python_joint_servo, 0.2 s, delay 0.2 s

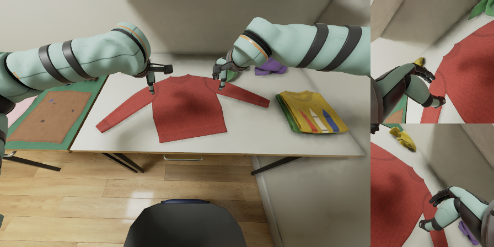R joints 109 64 -82 109 -135 78 -135, 596 -121 907, 1 0 -100, 99 17 1, 46, tips 12 10 104, 18 68 106, 4 69 105. L joints 96 57 -63 112 94 -113 121, 577 120 906, 1 0 -100, -99 -17 -1, 46, tips 12 -10 104, 18 -68 106, 4 -69 105. Torso joints 127. Base. Head 0 41. Camera 224 0 1215, 53 0 -85, 0 -100 0
right.servo_j([1.898, 1.120, -1.426, 1.902, -2.357, 1.364, -2.357])
right.gripper.move(0.046)
right.move_thumb(0.012, 0.010, 0.104)
right.move_index(0.018, 0.068, 0.106)
right.move_middle(0.004, 0.069, 0.105)
left.servo_j([1.678, 0.990, -1.105, 1.959, 1.641, -1.967, 2.112])
left.gripper.move(0.046)
left.move_thumb(0.012, -0.010, 0.104)
left.move_index(0.018, -0.068, 0.106)
left.move_middle(0.004, -0.069, 0.105)
torso.move(0.127)
base.move(0.000, 0.000, 0.000)
head.move(0.001, 0.722)

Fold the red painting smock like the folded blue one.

right.servo_j([1.888, 1.095, -1.430, 1.856, -2.353, 1.347, -2.371])
right.move_middle(0.003, 0.069, 0.105)
left.servo_j([1.661, 0.973, -1.103, 1.921, 1.612, -1.946, 2.077])
left.move_middle(0.003, -0.069, 0.105)
head.move(0.000, 0.722)
